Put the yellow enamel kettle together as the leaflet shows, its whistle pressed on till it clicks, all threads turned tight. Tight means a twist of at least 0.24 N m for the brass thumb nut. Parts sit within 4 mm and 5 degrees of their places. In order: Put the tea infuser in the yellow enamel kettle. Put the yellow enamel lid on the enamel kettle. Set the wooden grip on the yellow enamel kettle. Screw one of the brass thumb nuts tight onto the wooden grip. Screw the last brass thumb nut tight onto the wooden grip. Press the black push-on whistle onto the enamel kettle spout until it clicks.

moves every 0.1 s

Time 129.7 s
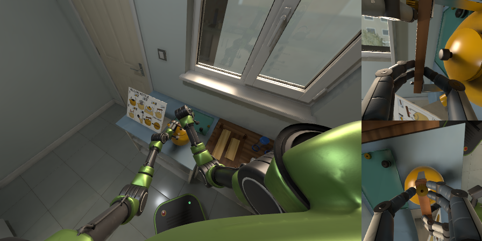C553 R513689374501600499451500413020t500480645i512518646m488517647e536655283 L492697386552512585494599490011t500509642i512481647m488481647e449653258 E482552

R499499501502458500500t500510497i500493498m500492497
R500499500501502500500m500493498
R500499500501539501500
R500499500500559501500t500505499i500498500m500496499
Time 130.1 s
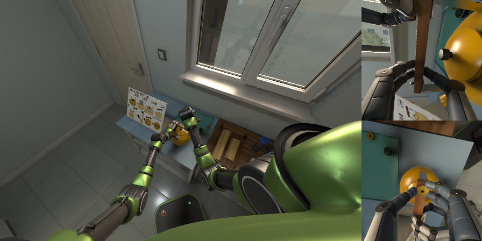C553 R513689374501600500464500407015t500483645i512515646m488515646e537656281 L492697386552512585494599490011t500509642i512481647m488481647e449653258 E482552

R501499500501565500500
R501499499500566499500t500506498i500497499m500495498
R500499500500541499500t500503499i500498499m500497499
R500499500500498499500t500500499i500499500m500499500
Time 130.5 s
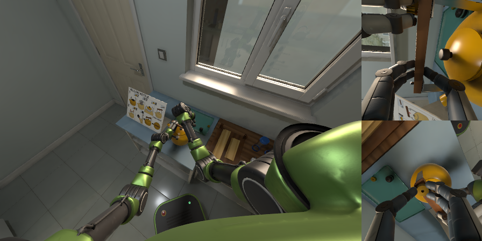C553 R514689374501600500411500455016t500483645i512516646m488516647e532652290 L492697386552512585494599490011t500509642i512481647m488481647e449653258 E482552

R499499500500460500500t500498500i500501500m500501500
R499500500500441500500t500497500i500503500m500503500
R500500500500435500500t500503499i500498499m500498499
R500500500501434500500t500507498i500495499m500495498
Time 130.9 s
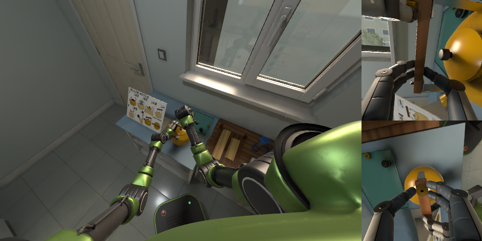C553 R513689374501600499451499413020t500480645i512517646m488517647e536655283 L492697386552512585494599490011t500509642i512481647m488481647e449653258 E482552

R499499501502446500500t500510498i500493499m500492498
R500499501502468500500t500508497i500494498
hold
Rt500504499i500496499m500496499
